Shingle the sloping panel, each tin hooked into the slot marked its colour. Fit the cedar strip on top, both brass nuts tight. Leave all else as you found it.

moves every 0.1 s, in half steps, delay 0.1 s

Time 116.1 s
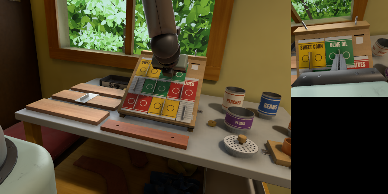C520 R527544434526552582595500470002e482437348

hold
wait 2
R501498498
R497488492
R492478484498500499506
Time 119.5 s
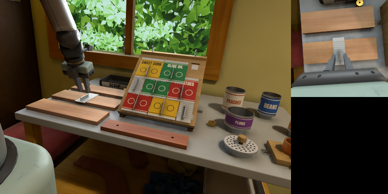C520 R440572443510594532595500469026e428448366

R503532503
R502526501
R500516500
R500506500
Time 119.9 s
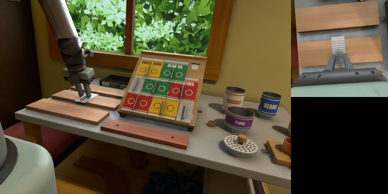C520 R440577443510594532595500469026e428451369

hold
R500500500500500500474
hold
hold
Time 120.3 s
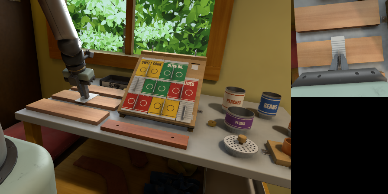C520 R440578443510594532595500469002e428451369

hold
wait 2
R500486500
R503468499
R516444498503500499500
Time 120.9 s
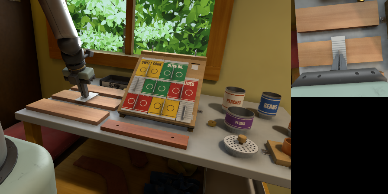C520 R440574443510594532595500469002e428449367

R533428494507500499500
R554424490510500498500
R571428486513500495500
R578432485516500494500
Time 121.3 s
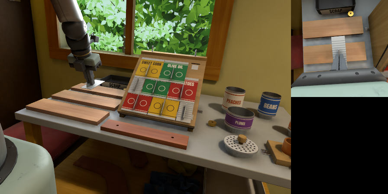C520 R451559442512591539595500469002e434437359

R580434484516500494500
R580436484515500495500
R580436484517500496500
R585440483518500494500
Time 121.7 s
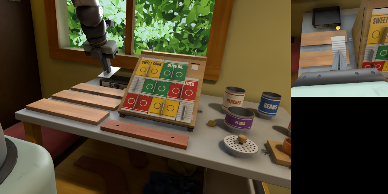C520 R469544438516585550595500470002e445427349

R588448482516500494500
R593460480515500495500
R597470480515500495500
R600484479515500495500
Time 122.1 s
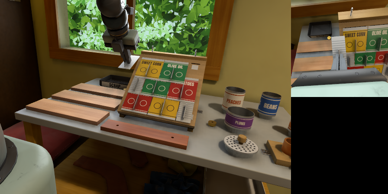C520 R490535434519578560595500470002e459422340

R599492476515500495500
R601498475515500495500
R601500475515500495500e580514470
R601502477515500495500
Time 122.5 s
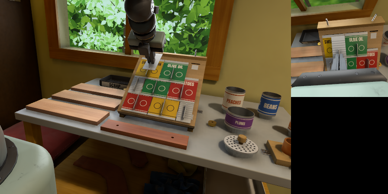C520 R512534429522570568595500470002e478424334

R599502476515500495500
R601502475515500495500
R598506478515500495500
R587514489512500496500
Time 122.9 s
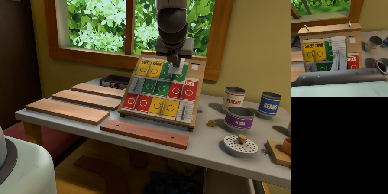C520 R534534424524561575595500470002e495430326

R568520498508500497500
R541522506
R517520511
hold
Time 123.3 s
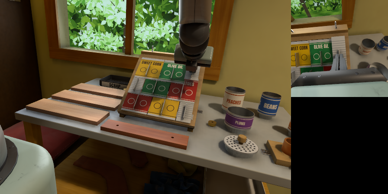C520 R544539425525558577595500470002e504437326

hold
R498500499
hold
R499502502502500501500
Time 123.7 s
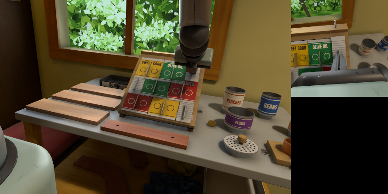C520 R544539425525558577595500470002e504437326

R501504503
R504508506
R503510508
R501510507
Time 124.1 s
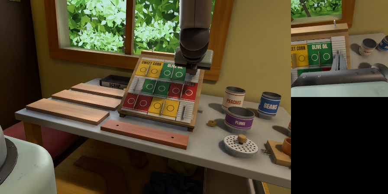C520 R544541426524558578595500470002e505438327

R503512508503500499500
R503514508
R501512507503500499500
hold
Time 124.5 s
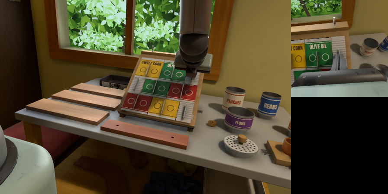C520 R545543428525556579595500470002e506441330

hold
hold
R500500500498500499518
hold
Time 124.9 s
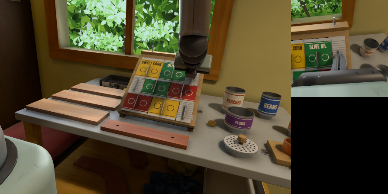C520 R545544428525556579595500470017e505441330

hold
hold
R498494495
R495480485
R482478471498506510540
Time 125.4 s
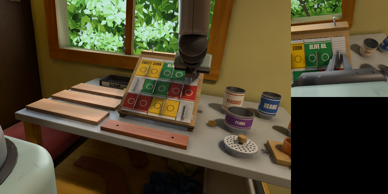C520 R544542427525556579595499470020e504439328

R465486455494516524540
R448504448488526538540
R434526446482536553525
R424544444480544559500
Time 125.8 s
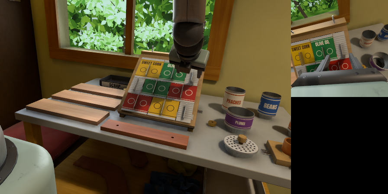C520 R536541417523567571588517455076e500431323

R420550443480550559500
R425550447478554547500
R434546451477554534500
R443536459476550520500
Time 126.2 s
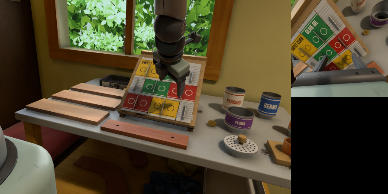C520 R519552405517584551552536423078e488427329

R462526467479544509500
R472520473482538501500
R474520474481536499500
R472520473479536498500
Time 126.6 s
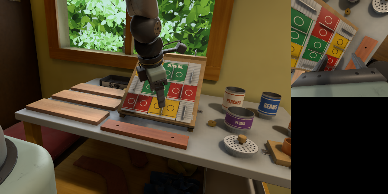C520 R511558397525592531521526406078e466426344

R468520472479538498500
R466522468477542497500
R464526468477544497500e392546557
R464532472480542496500e415552549
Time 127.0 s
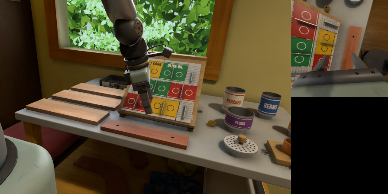C520 R503563391531595507491511401078e442434356

R474536474482534497500
R483534484487520499500
R492528492494510500500
R499516497
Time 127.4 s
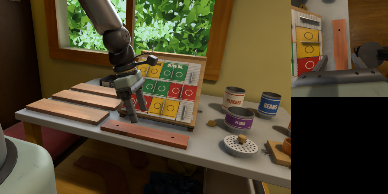C520 R498570386533594490470500405078e433443364

hold
hold
R500502500
R500512500
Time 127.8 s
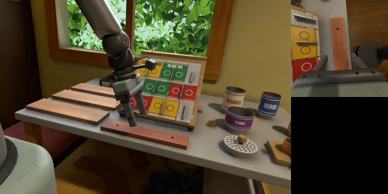C520 R498571386533594489469500405078e433443364

R500524500
R500538500500498500500
R500544500
R500538500
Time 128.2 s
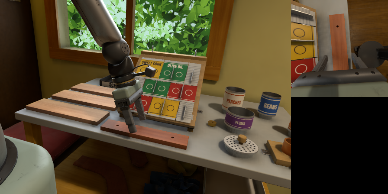C520 R498579386533594489470500405078e435448368

R499524502
R500512500
hold
hold
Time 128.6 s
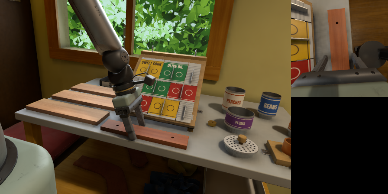C520 R498582386533594489470500405078e436451370

R500498500502500501460
R500498500502500501460
R500500500500500500460
R500500500500500500490
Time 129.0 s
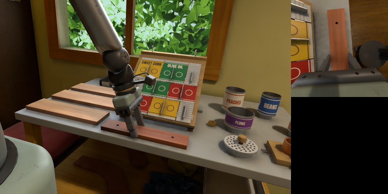C520 R498582386533594490470500405055e436450369

R500500500500500500490
R500500500498500499490
hold
hold
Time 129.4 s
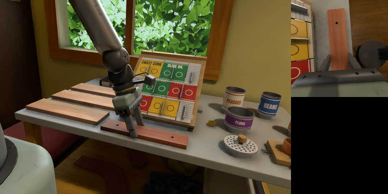C520 R498582386532594490470500405055e436450369

hold
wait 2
R500484500
R502464501
R503436508
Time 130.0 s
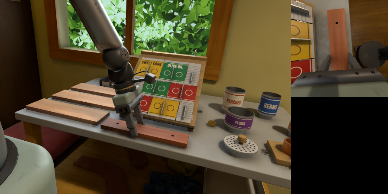C520 R498578386533594490470500405055e435448368

R509412521503500499500
R515404537
R520410550503500499500
R523416564
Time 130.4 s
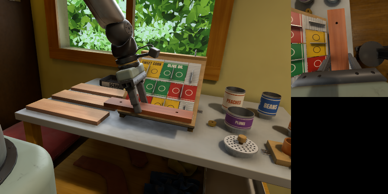C520 R501559394533594492470502405055e432438360

R526422572503500499500
R530428578
R531432580503500499500
R529434581503500497500
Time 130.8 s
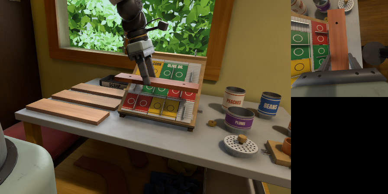C520 R507542410533594493470503405055e435438360

R529436581503500497500
R531438582504500500500
R533438583504500500500
R532440585
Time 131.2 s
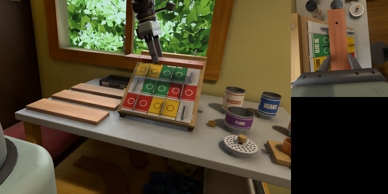C520 R514528428534594495470506405055e441443364

R530444588503500499500
R533450592505500498500
R533458592
R529476577
